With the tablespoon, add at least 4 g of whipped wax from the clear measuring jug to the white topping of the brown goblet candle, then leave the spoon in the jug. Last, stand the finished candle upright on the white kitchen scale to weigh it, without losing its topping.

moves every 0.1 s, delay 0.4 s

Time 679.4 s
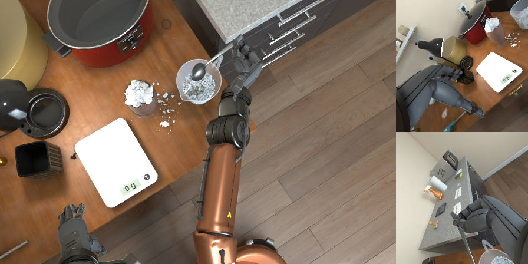C580 R528691331464505593588535532000t513534604i515544605m505541605r491536601e517671204 L451688231500600500552500414081t513510603i518411604m503411605r489410602e479609141

R500503499499501499500
R500510499499501495500i497490495r501496498
R500518500499501493500i495496498r502495497
R500524500499501495500
R501526500500501497500t500525487i498488494r502495498
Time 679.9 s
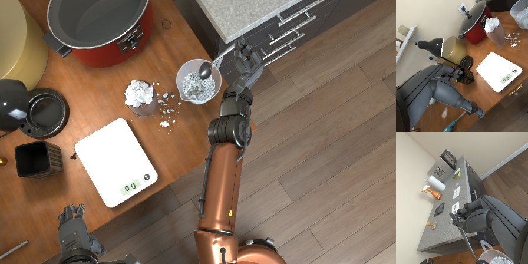C580 R528691331465505593588535531000t513533604i521543605m505541605r489537601e517671204 L451688231500600500552500414081t513510603i518411604m503411605r489410602e479609141

R502527500t500523488i498483492r501498499
R500525500500500500500
R498521499499500501500t499524488i497487494r500497498
R498518499499500502500
R497517498
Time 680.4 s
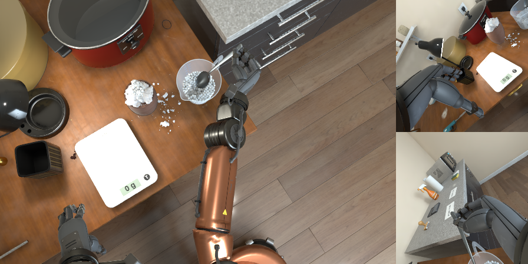C580 R528703331467509594591528529000t513535604i520545605m505541605r491536601e517682204 L451688230500600500552500414081t513510603i518411604m503411605r489410602e479609141

R496516498499500502500i495492497r502495497
R497515498499500502500
R498515499499500504500
R498514499497500507500t500524488i497485493r500498498
R500512500496500509500i498483492r499500499
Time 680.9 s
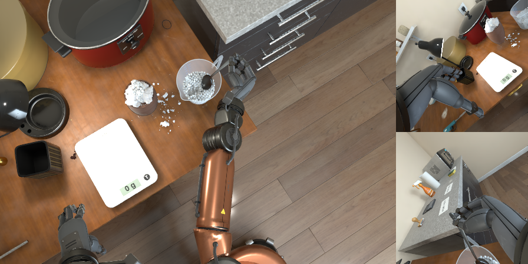C580 R527714330467510594591530529000t513533604i523543605m505541605r489537601e518692204 L451688231500600500552500414081t513510603i518411604m503411605r489410602e479609141

R502509501496500511500i498482491
R505507502495500512500i500482490
R506504502495499512500
R507502502495499512500i498486493r500498499
R508501503494500512500
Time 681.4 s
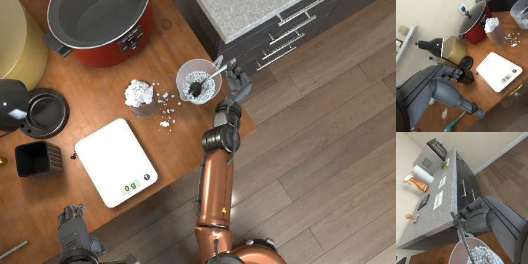C580 R526722330466510593587542527000t513535604i516545605m505541605r491536600e518692205 L451688230500600500552500414081t513510603i518411604m503411605r489410602e479609141

R508501503494500513500
R509502503494500514500i499484493r501497499
R509504503494500514500
R509504504494500515500
R508505504494500516500
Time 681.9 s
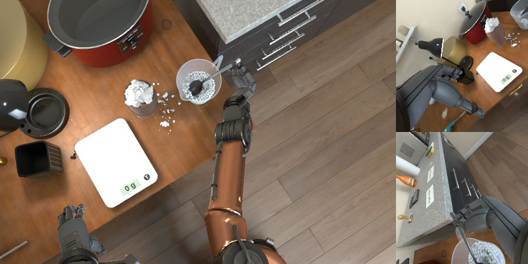C580 R530724331463511592574563522000t513534604i517544605m505542605r490537600e522675212 L451688231500600500552500414081t513510603i518411604m503411605r489410602e479609141

R508506503493499516500i498486492m499490494
R507507502493499516500
R506508502493500517500i498487493r501496498
R504508502493500518500t501525487i497490496m498487492
R503506501493499517500
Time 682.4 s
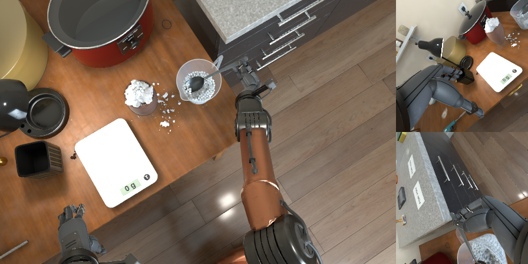C580 R534727333460511591552585513000t513534604i519544605m505542605r490537600e543656227 L451688231500600500552500414081t513510603i518411604m503411605r489410602e479609141

R502501500494499515500i499487494
R500497499495499513500i499485492m500492495r500498499
R499495499496499509500i499484492m500494497
Ri500483491m500494496
hold
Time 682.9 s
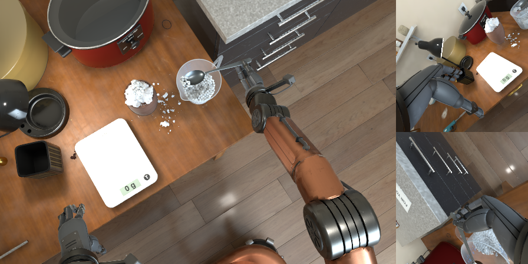C580 R536730334457509590523597501000t513534604i517544605m504541605r491535600e566652236 L451688231500600500552500414081t513510603i518411604m503411605r489410602e479609141

Ri499485493m501495497r501497499
Ri498488494m501496498r502495498
hold
Ri499486493m501494497
Rt501524488i499484492r501496497
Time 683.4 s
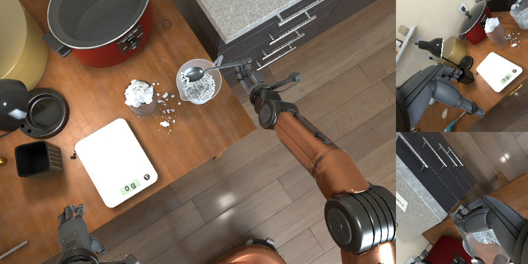C580 R536729334456509589515599498000t513534604i519543605m502542605r489536601e572652237 L451688231500600500552500414081t513510603i518411604m503411605r489410602e479609141

Ri500482491r500497498
hold
Ri498487494
Ri498489495r501495497
hold
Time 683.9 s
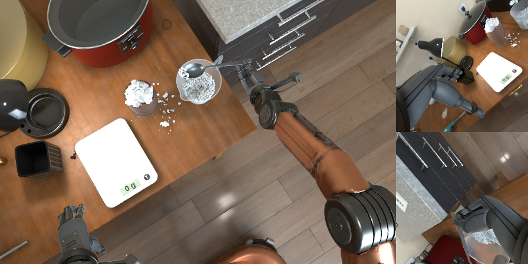C580 R536729334456509589515599498000t513534604i518544605m502542605r491536601e572652237 L451688231500600500552500414081t513510603i518411604m503411605r489410602e479609141

Ri499486493r502495497
hold
hold
hold
hold
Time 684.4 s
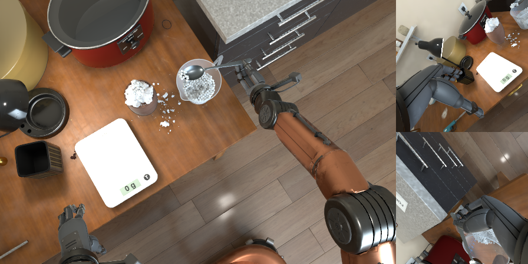C580 R536729334456509589515599498000t513534604i517544605m502542606r489535600e572652237 L451688231500600500552500414081t513510603i518411604m503411605r489410602e479609141

hold
hold
hold
R500490500
R498480500
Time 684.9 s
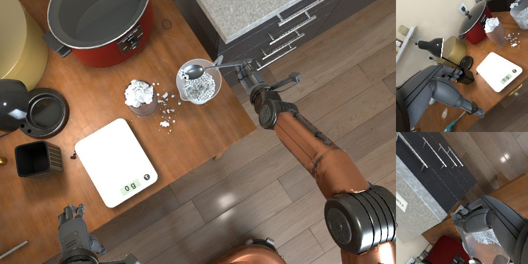C580 R536729334456509589515599498000t513534604i517544605m502542606r490536601e572652237 L451688231500600500552500414081t513510603i518411604m503411605r489410602e479609141

R492474500501499500500
R486475501501497500500
R479476502501495499500
R476477503502495499500
R473478503502494498500m502493496
